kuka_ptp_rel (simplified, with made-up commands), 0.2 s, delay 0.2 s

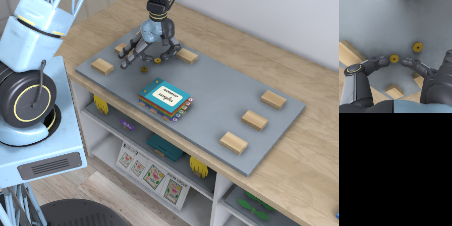R joints -30 40 13 115 -13 28 -125, 495 381 33, -5 0 -100, -100 6 5, 25, tips 0 -25 158, 30 125 157, 0 23 160, -30 125 157. Torso joints 511. Camera 183 -741 973, 21 66 -72, 95 -31 0

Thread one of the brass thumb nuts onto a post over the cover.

PTP_REL {A1 -0.01, A2 0.02, A3 -0.01, A4 0.03, A5 -0.02, A6 -0.06, A7 0.02}
GRIP(17.2)
SET_thumb({thumb_x 0.0, thumb_y -4.1, thumb_z 0.1})
SET_middle({middle_x 0.0, middle_y -3.0, middle_z 0.0})
